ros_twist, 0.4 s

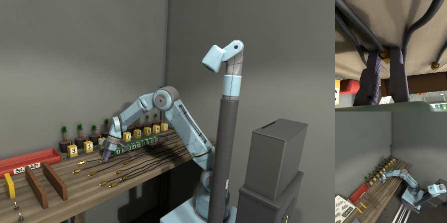R 547 266 15, -3 45 -89, -100 -7 0, 13. Base. Camera -342 725 510, 68 -69 -23, -70 -71 5

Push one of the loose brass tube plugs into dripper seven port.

twist: {linear: {x: 0.041, y: -0.055, z: 0.115}, angular: {x: -0.44, y: -0.24, z: 0.12}}
gripper: {position: 0.000}
cmd_vel: {linear: {x: 0.000, y: 0.000}, angular: {z: 0.000}}
